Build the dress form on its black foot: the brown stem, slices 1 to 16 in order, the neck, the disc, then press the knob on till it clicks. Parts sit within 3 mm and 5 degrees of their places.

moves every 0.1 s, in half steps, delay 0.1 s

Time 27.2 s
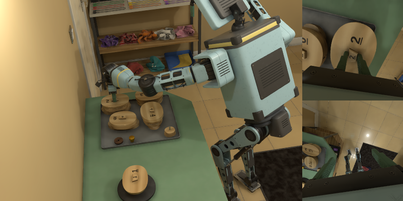C538 R555732769500600500579500561110e624712774 L413826677500600499488501599026e472767629

hold
L500498500
L501484499
L501464496
L506450472500502500500
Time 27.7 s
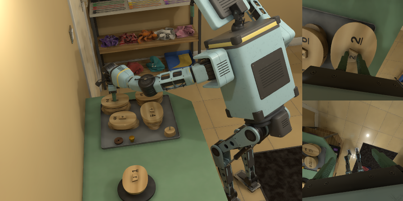C538 R555732769500600500579500561110e624712774 L414824677500600499488501599025e472766628

L516452434500508500500
L523462404500516500500e506472387
L526474393500524500500
L527482388500530497500
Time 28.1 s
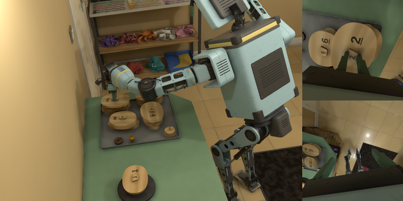C538 R555732769500600500579500561110e624712774 L417815663499600499496501600025e472762613

L527488388500536497500
L526490390500538500500
L526490390500538500500
L527490391499538499500
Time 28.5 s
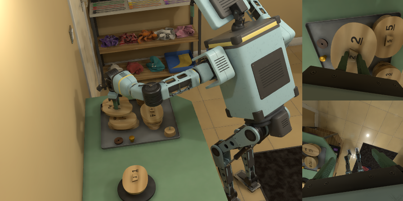C538 R555732769500600500579500561110e624712774 L423812639499600499522501597025e479753589

L526490393499538499500
L526492393500538500500e547434439
L526492390500538500500
L526492390501538499500
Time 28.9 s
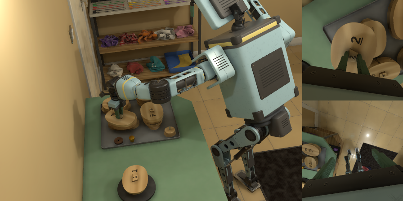C538 R555732769500600500579500561110e624712774 L428811616499600499549501587025e488738574

L524494391499538499500
L524496391499538499500
L526498393500538500500
L526498393500538500500
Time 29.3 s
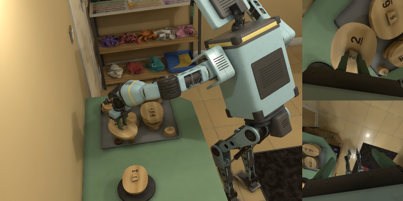C538 R555732769500600500579500561110e624712774 L434809592500600499572501570025e499727565

L526500390500538500500
L526500390500538500500e544496470
L526502390497538500500
L526504393497538500500
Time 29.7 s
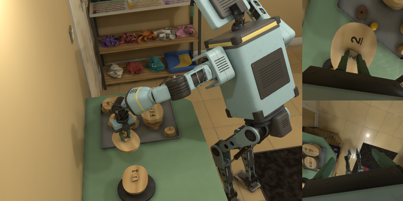C538 R555732769500600500579500561110e624712774 L440810569499600500588501547025e509723559

L526504393500540500500
L526504390500538500500
L526504390500536500500
L526506393499532499500
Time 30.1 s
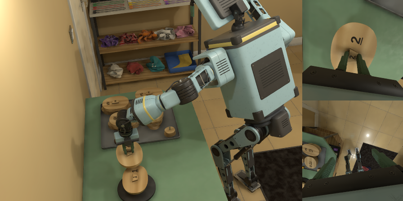C538 R555732769500600500579500561110e624712774 L446811545500600500598500521025e516725554

L526510393500524500500
L524518402499514501500
L517528424499506501500
L510524453
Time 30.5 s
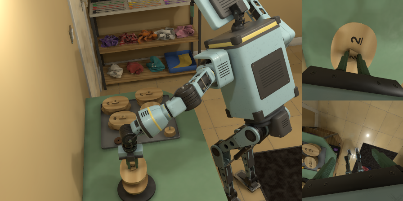C538 R555732769500600500579500561110e624712774 L451814524500600500600500506025e519731551

L504510482
L501502496
hold
hold
L497502500499502499500
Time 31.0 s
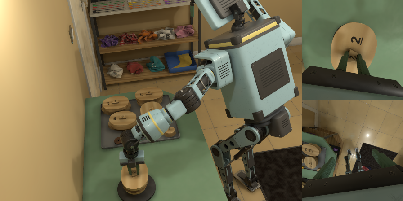C538 R555732769500600500579500561110e624712774 L452816520500600499600500506025e518735551

L497506500
L499512501
L499514501
L500514500
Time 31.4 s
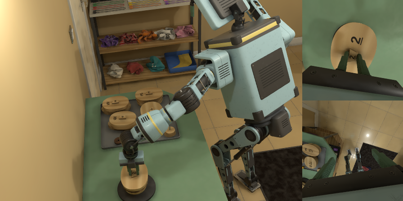C538 R555732769500600500579500561110e624712774 L452818520500600499600500505025e517736551

L500512500
L500508500
hold
hold
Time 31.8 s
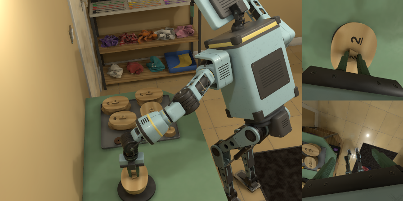C538 R555732769500600500579500561110e624712774 L452820520500600499600500505025e517737552

L500502500500500500517
hold
hold
hold
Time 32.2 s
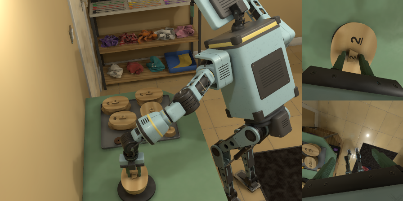C538 R555732769500600500579500561110e624712774 L452821520500600499600500505042e517738551

L500486508
L500462520
L500454545500496500500
L498468578500490500500
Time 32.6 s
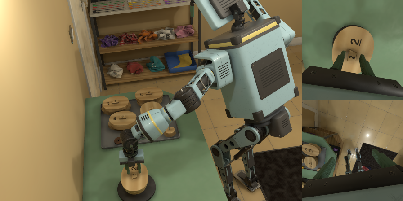C538 R555732769500600500579500561110e624712774 L452815523500600499600500505042e518735551

L500484602500484500500
L500492610501476499500
L500498613501470499500
L500502610500466500500
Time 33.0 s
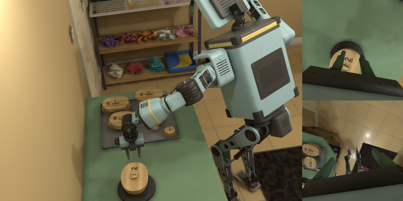C538 R555732769500600500579500561110e624712774 L451812544500600499598500519042e521725552

L503504610500464500500
L505504610503462500500
L505504610503462500500
L505504610500464500500
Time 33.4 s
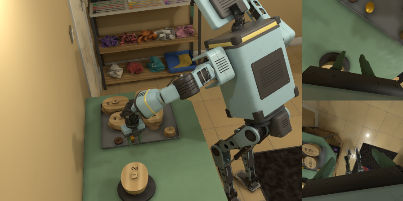C538 R555732769500600500579500561110e624712774 L452813568500600499589501545042e518719555

L505504610500464500500
L505504610501464499500
L508504610501462499500
L510504612500462500500
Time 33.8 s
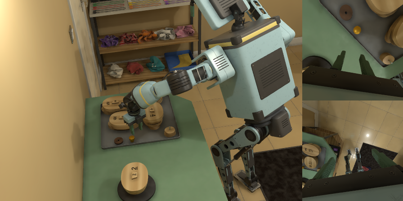C538 R555732769500600500579500561110e624712774 L452814592500600499575501567042e510717560

L511504610501464501500
L511504610501464501500
L511504610500462500500
L512504609501462499500e450554527
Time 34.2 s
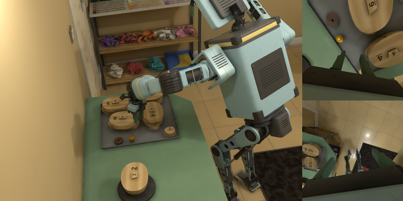C538 R555732769500600500579500561110e624712774 L454815616499600499554501584042e501721566

L515504609501462499500
L515504609500464500500
L517506610500464500500
L517504610501462501500
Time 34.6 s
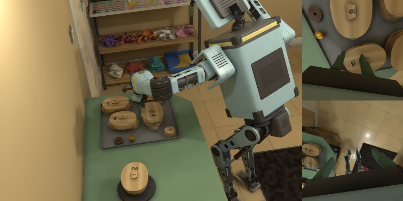C538 R555732769500600500579500561110e624712774 L457816640500600499529501596042e490734573

L517504610501462501500
L518504609500464500500
L520506608500468500500
L522508610500472500500
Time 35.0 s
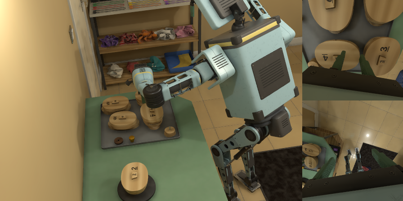C538 R555732769500600500579500561110e624712774 L461817663500600499502501600042e480753586

L522512608500478500500e479568600
L521520603500486500500e486554599
L518530583
L510542547
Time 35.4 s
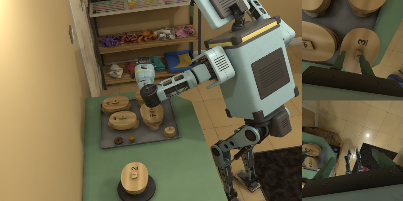C538 R555732769500600500579500561110e624711774 L466820686500600499488501599042e475768608

L504538518501500501500
hold
L500504500
hold
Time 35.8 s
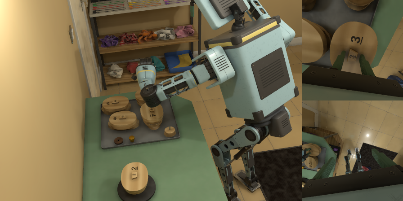C538 R555732769500600500579500561110e624712774 L466826690500600499488501599042e476773614

hold
L500500500500500500460
L500500500500500500460
L500500500500500500460
L500500500500500500472
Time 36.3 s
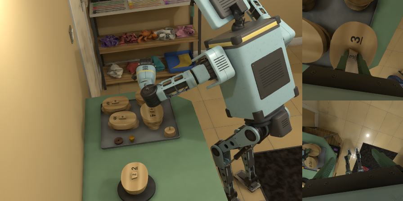C538 R555732769500600500579500561110e624712774 L466826690500600499488501599026e476773614

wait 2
L500498500
hold
L499484499
L499464496
L494448475500502500500
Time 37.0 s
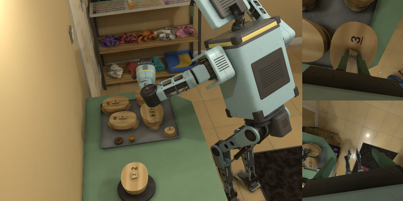C538 R555732769500600500579500561110e624712774 L466824690500600499488501599025e475773614

L489442441500506500500
L482446411500512500500
L480454398500520500500
L480462395499526499500
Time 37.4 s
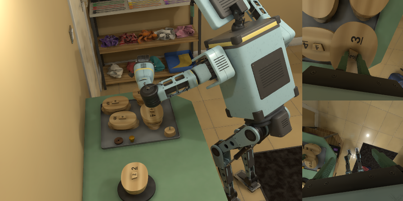C538 R555732769500600500579500561110e624712774 L464813676499600500495500600025e475765603

L480466395499532499500
L480468395500534500500
L482468394500534500500
L483470392499536499500e557408427
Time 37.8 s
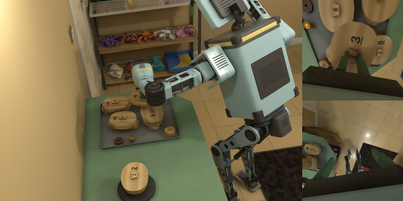C538 R555732769500600500579500561110e624712774 L459805653499600500518500598025e482747582

L483470390500536500500
L483472390500536500500
L485476391499536501500
L486480390499536499500
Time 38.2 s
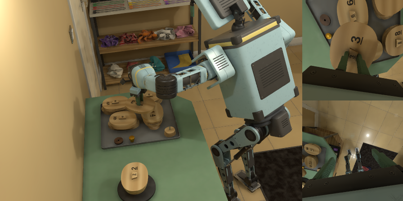C538 R555732769500600500579500561110e624712774 L456799630500600500544500590025e496727568

L488482388499536499500
L488486388500536500500
L489492387499536501500e557484469
L489498387499536501500
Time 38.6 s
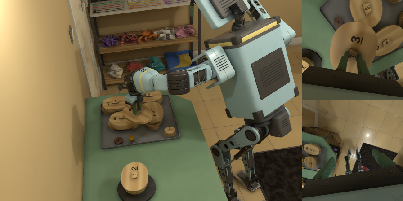C538 R555732769500600500579500561110e624712774 L454796606500600500566500575025e510717560

L490502388500536500500
L492506387499536499500
L493508388497536500500
L493512388499536501500
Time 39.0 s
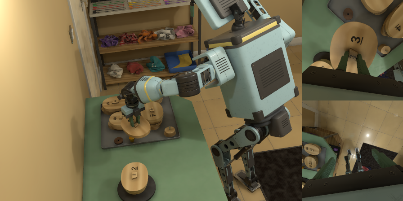C538 R555732769500600500579500561110e624712774 L452797581500600499583500555025e519717555

L495516390500536500500
L496518391500536500500
L496518388499538501500
L497520390499536501500
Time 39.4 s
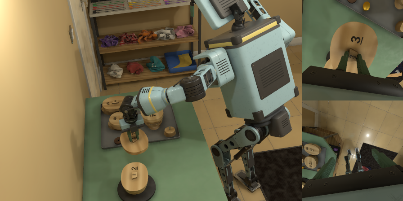C538 R555732769500600500579500561110e624712774 L451800557500600500595500531025e524720552

L499522388499532499500
L499524391499526499500
L499526391499520501500
L500530404499514501500
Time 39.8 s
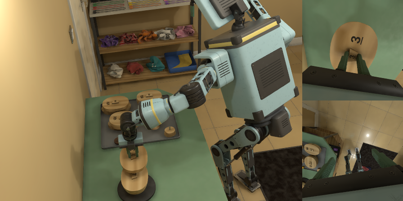C538 R555732769500600500579500561110e624712774 L452805533501600500600499510025e524728550

L500534426
L499528456
L499512482
hold
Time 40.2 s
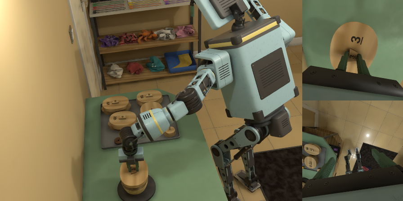C538 R555732769500600500579500561110e624712774 L452812519500600500600500506025e520736550

hold
hold
L499506501
L499510501500502500500
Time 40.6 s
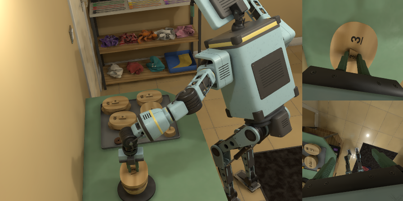C538 R555732769500600500579500561110e624712774 L452812519500600499600500506025e520736550

L499514501
L499514501
L500514500
L501514501
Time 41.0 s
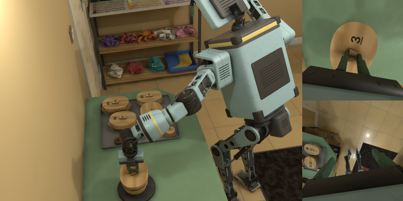C538 R555732769500600500579500561110e624712774 L452815519500600499600500505025e519737550

hold
L500502500
hold
hold
L500502500500500500517
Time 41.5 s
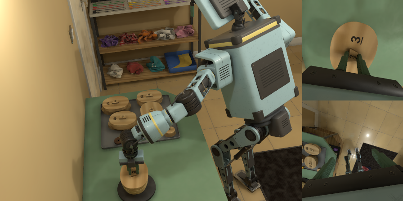C538 R555732769500600500579500561110e624712774 L452816519500600499600500505025e519738550

hold
L500502500
hold
L499488507
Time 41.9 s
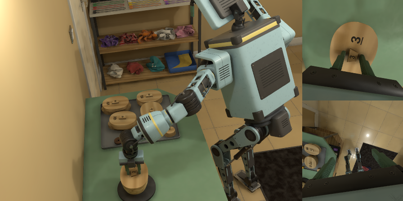C538 R555732769500600500579500561110e624712774 L452816520500600499600500505042e519738550

L496464518
L493456544
L490470578
L487486600500498500500
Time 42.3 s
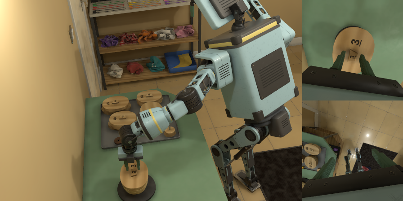C538 R555732769500600500579500561110e624711774 L451810524500600499600500505042e521734550

L488496607
L491504607500496500500
L496508609
L498508609503496500500
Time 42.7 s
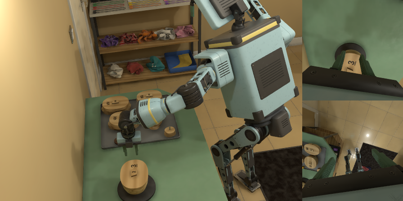C538 R555732769500600500579500561110e624712774 L448809546500600498600500506042e521728551

L503508610
L505508607500496500500e482500510
L508508608
L511508608501496499500
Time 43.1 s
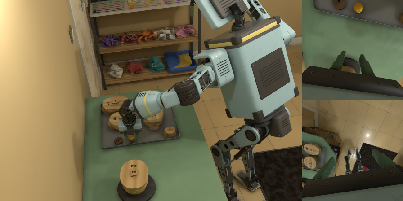C538 R555732769500600500579500561110e624712774 L448811570500600499600501509042e518726553

L515510609
L520510605500496500500
L524508606
L525508605500496500500
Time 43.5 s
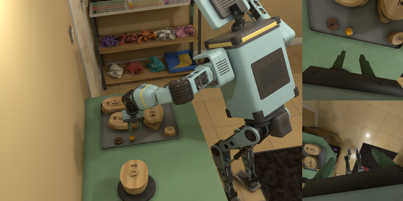C538 R555732769500600500579500561110e624712774 L451813593500600499599500512042e511727556

L529510603e463522520
L534510605503496500500e460528523
L535508603e456526530
L538510600500498500500e453530532
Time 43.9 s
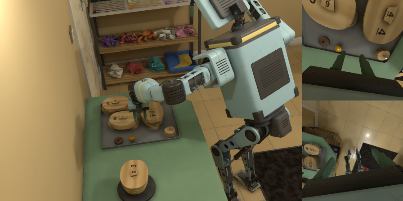C538 R555732769500600500579500561110e624712774 L457815616499600499599501514042e503731561

L541514598500498500500
L544516595501496499500
L545524591
L538532572500500500500
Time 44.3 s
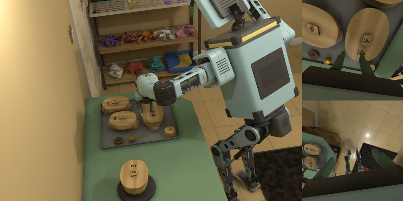C538 R555732769500600500579500561110e624712774 L465818637499600499599501517042e492738569

L521542541
L508536514
L503518503
hold
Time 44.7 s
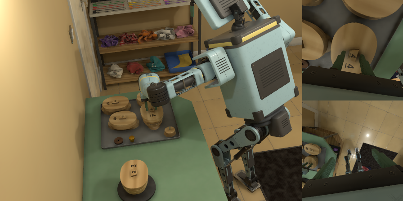C538 R555732769500600500579500561110e624712774 L471825647499600499599501517042e486744577

L500500500
hold
L500500500500500500460
L500500500500500500460
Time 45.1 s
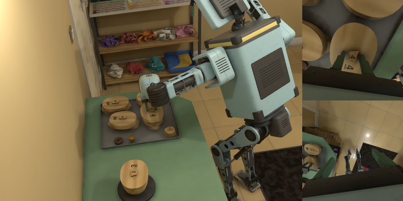C538 R555732769500600500579500561110e624712774 L471826647499600499599501517041e486744577

L500500500500500500466
hold
L500498500
L500496500
L499484499
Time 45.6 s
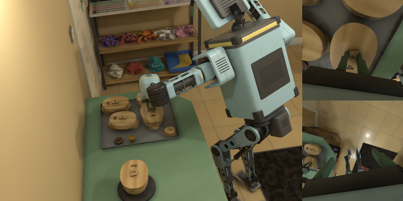C538 R555732769500600500579500561110e624712774 L471826647499600499599501517025e486744577

L499464499
L489448480500494500500
L473440450500482500500
L461440424500464500500e550460448
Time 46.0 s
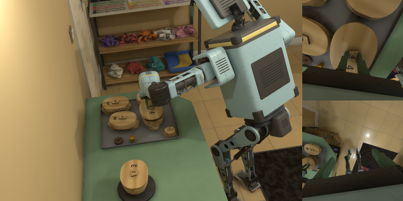C538 R555732769500600500579500561110e624712774 L469818644500600499598501520025e488742574

L458446412500444500500e555462448
L459452408500430500500e557464452
L461454407500422500500e555468459
L463458404500418500500e555472462
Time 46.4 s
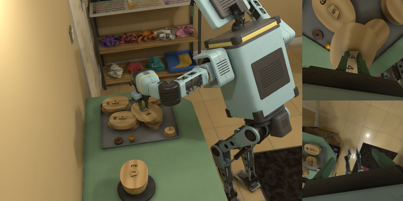C538 R555732769500600500579500561110e624712774 L460806625500600500580501559025e499733563

L465460400500416500500
L468462400500416500500
L471466397499416499500
L473472397499416499500e541482482
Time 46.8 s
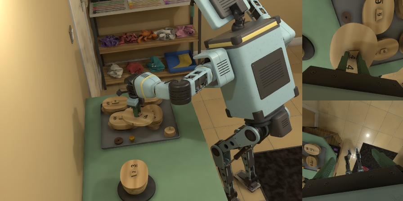C538 R555732769500600500579500561110e624712774 L453798604500600500530500595025e511727556

L478478392499416501500e538486485
L480484392499418501500e533486487
L483490390500416500500e527488490
L488500388500416500500e523492492
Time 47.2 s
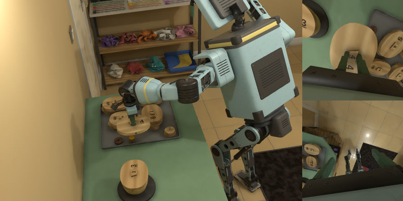C538 R555732769500600500579500561110e624712774 L449793580500600500468500595025e519724553

L492508390499418501500e517496494
L495512387499416501500
L497516390499416501500
L503520390500418500500
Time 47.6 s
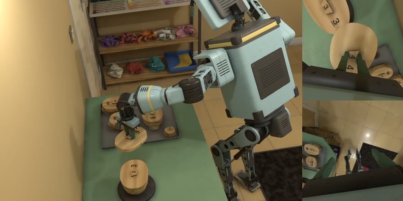C538 R555732769500600500579500561110e624712774 L448795556500600500418500557025e523723552

L506524393499420499500
L509526393497430500500
L512528393499446501500
L512532407500466500500
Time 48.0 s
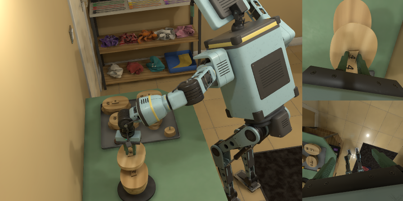C538 R555732769500600500579500561110e624712774 L450801533500600499400500506025e522725551

L510534428500484500500
L507528456
hold
L501502499
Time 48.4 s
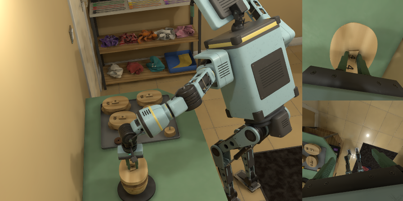C538 R555732769500600500579500561110e624712774 L452807520500600500400500494025e520731551

hold
hold
L499504499
L499510499499500499500
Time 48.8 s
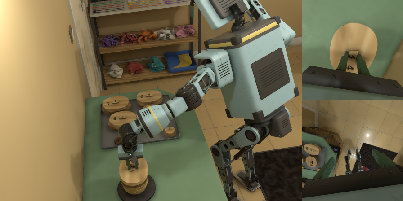C538 R555732769500600500579500561110e624712774 L452807520500600499400500495025e520732551

L500512500
L500514500
L500514500
L500514500
